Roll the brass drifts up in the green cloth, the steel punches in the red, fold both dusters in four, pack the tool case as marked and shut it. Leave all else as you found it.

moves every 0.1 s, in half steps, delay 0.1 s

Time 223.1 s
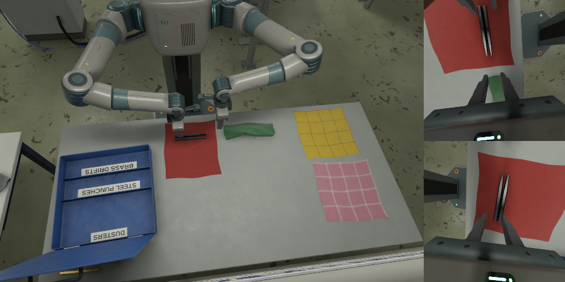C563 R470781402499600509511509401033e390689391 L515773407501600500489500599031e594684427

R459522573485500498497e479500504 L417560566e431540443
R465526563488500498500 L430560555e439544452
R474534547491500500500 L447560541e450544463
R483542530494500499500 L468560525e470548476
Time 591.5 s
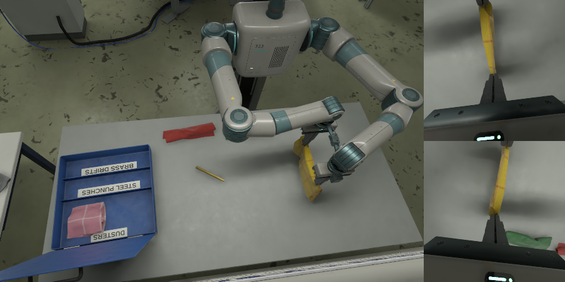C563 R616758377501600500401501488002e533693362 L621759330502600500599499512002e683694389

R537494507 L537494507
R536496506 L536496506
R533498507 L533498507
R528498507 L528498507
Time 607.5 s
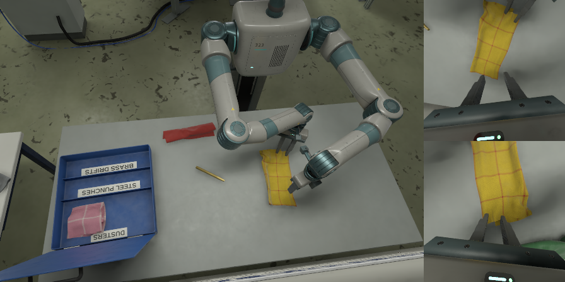C563 R597794378492597476405500531032e527712361 L598765326500600500589500546055e664700380

R505504498500500500496
R504504500
R504504500498500499496
R504504500
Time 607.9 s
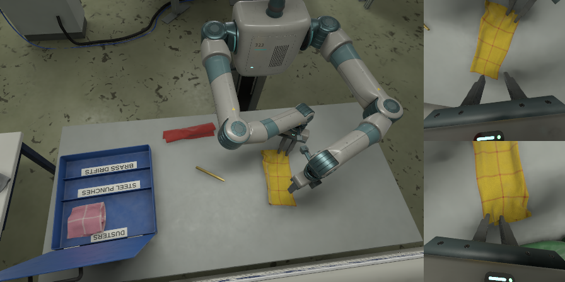C563 R598794378492597476405500531024e528712362 L598765326500600500589500546055e664700380

R504502500500500500496
R505504498
hold
R503502499
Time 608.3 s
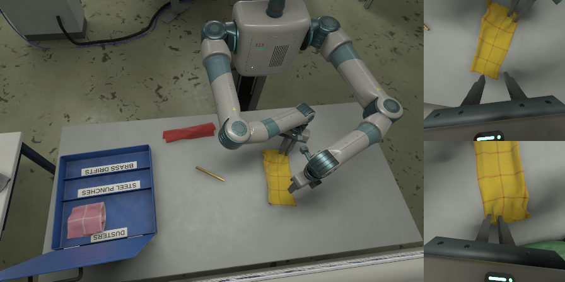C563 R599794378492597476405500531020e528712362 L598765326500600500589500546055e664700380

hold
hold
R499494502 L501498503
R499486502 L503498504500498500500
R497474501498500499500 L504498505500496500500
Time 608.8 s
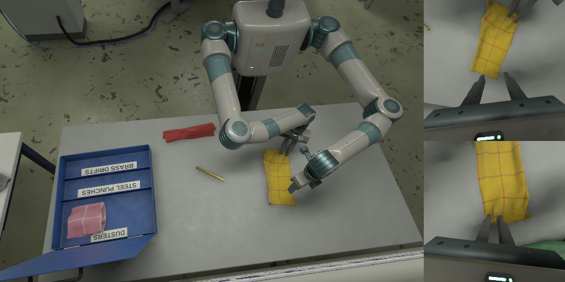C563 R599794378492597476405500531020e529712362 L598765326500600500589500546055e665700380

R495462497498496499504 L505498507500494500500
R485460494502484501500 L506498510500490500500
R477462487504470500504 L507502513500488500500e508496502
R469468482508458502500e442466488 L507504516500486500500e513502505
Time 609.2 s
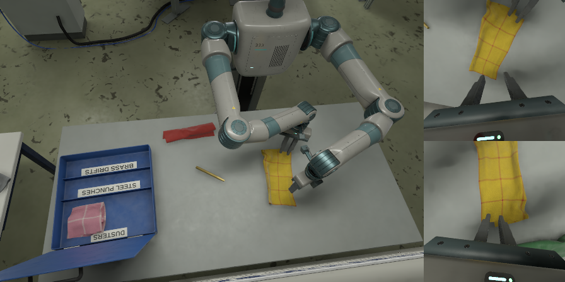C563 R598788377494597476403500525027e526708361 L600765327500600500587500550055e666700380

R465470480508452502504 L507504516502484501500e511500504
R462470479508450502500 L507504516502484501500e512506507
R462474481508450502504 L509506517502484501500
R462472481508452502500 L509506517502484501500
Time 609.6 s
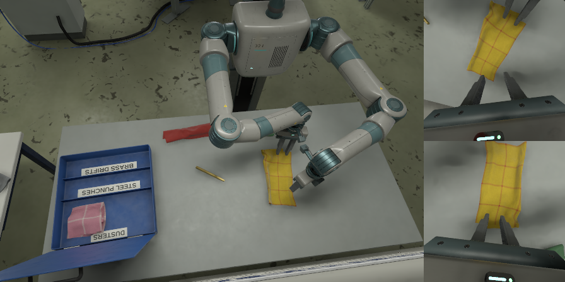C563 R593784374498598479400498499035e516703359 L601766329499600501582500557055e668700381

R461474480508452502503 L509506517502484501500
R461474480510452503500 L509506517501484503500
R461472480510450503504 L508504514501484503500
R461472480509450505500 L509504517502484501500
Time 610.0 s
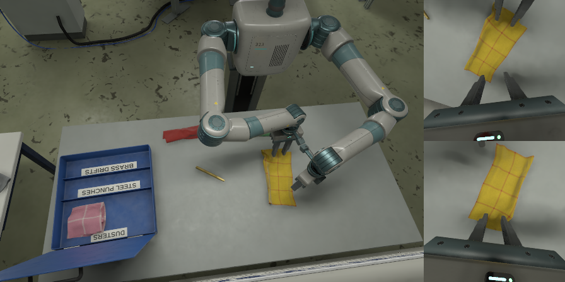C563 R587780370502599484403497474042e506699359 L602768331498600501577501564055e671701382

R461472480507450504504 L507504516502484501500
R461472480508450502500 L506506517502484501500
R460474482508450502503 L506506517502482501500
R461472480508450502500 L506506517502482501500
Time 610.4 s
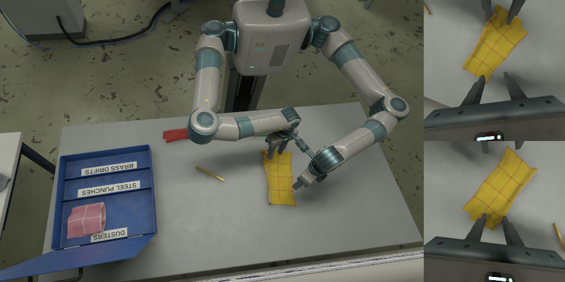C563 R581776367504599488414498449049e497695359 L604769333497600502571500570055e673702383

R461474480508450502504 L506504517502484501500
R463474480508452502500 L505504516502484501500
R466478479508452502500 L504504518502482501500
R474484476505450503500 L503506520501476503500
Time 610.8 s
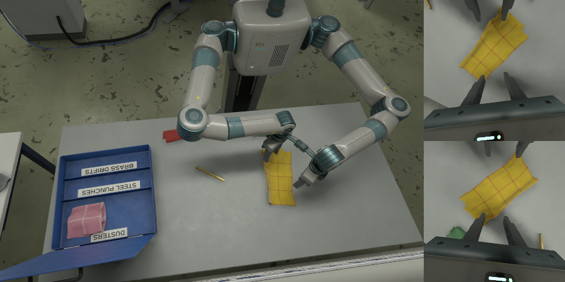C563 R575773364505600494429499429053e489693361 L605770336497600503565500576055e675703385

R484492475503450502500 L502508524501468503500
R495498472500450500500 L500510530501460503500
R502502471501450498500 L498512533501454503500e516512509
R506506469499450497500e500506500 L492512535501452503500e516510509
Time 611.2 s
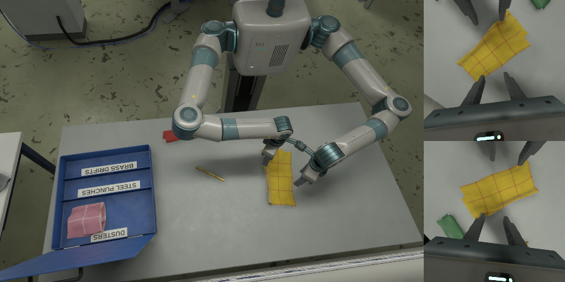C563 R574772360506600497450500413053e486693361 L605771339495600502549501587055e678705386

R508508470499450497500 L491512536503450504500e514510508
R509510468497450498500 L489510535503450504500
R510510469497450498500 L488510537503450504500
R510512469499450497500 L488510537501450503500
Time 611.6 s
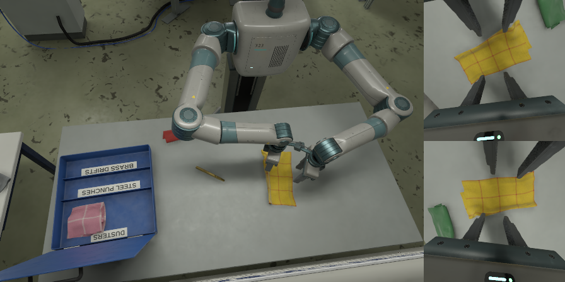C563 R575774355507600498475500403053e486694361 L603773344493600501525501597055e681706388

R510510469499450497500 L489510535501452503500
R507510474499458497500 L491508529501458503500
R507506479498466499500 L493506526502466501500
R504504489498478499500
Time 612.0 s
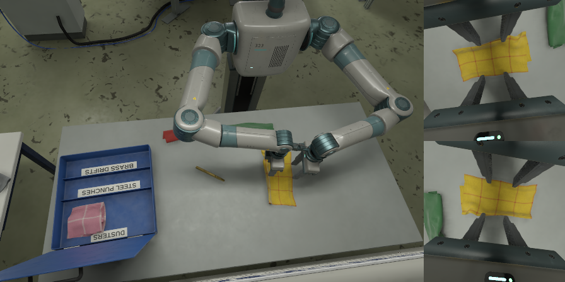C563 R576776350509600500498500400053e487696361 L602775349491600500502500600055e683708389

R501500494 L497502510500488500500
hold
hold
hold
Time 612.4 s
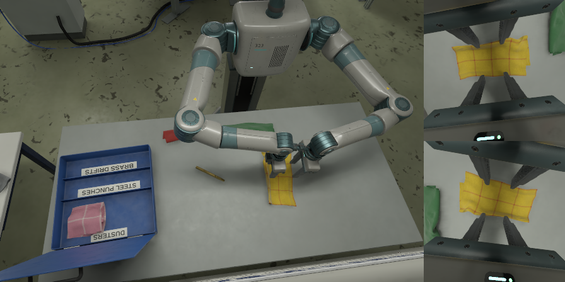C563 R577776349509600500504500400053e487696361 L602775350491600499497500600055e683709389

hold
R490496501 L502504517500504500495
R478494499 L504512534500506500488
R463490497 L509524558502510501500
R452488496e460490510 L511532575501512503492
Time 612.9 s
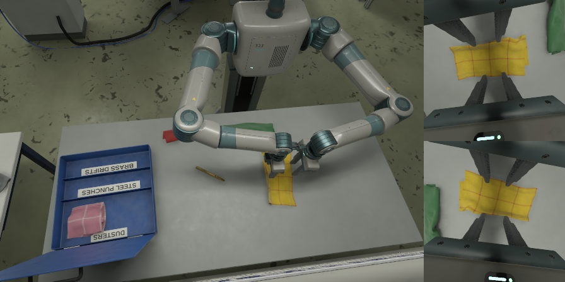C563 R574775349509600500504500400053e485696361 L602777353491600500499500600043e685710390

R444486494 L513538587501514503500e538524530
R441486495 L514540590501514503497
R443488496 L513542583501514503500
R446490495 L508546571502514501500
